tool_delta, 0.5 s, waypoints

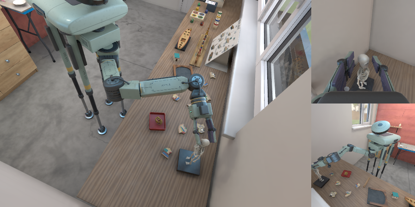R 270 630 285, 17 41 -90, -98 0 -19, 50. Base. Camera 1682, 8 81 58, 99 -10 0

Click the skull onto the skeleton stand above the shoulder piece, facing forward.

R497500459500499500530 B500500500
